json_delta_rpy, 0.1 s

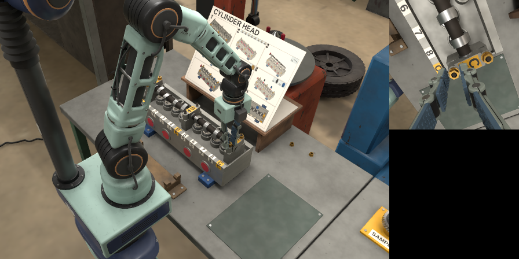R 393 -36 214, 0 -1 -100, 99 -15 0, 21. Base. Camera -250 -600 1120, 46 53 -71, 75 -66 0

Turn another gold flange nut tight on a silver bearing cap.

{"arm": {"rotation": {"roll": 0.1, "pitch": 0.1, "yaw": 11.9}}}
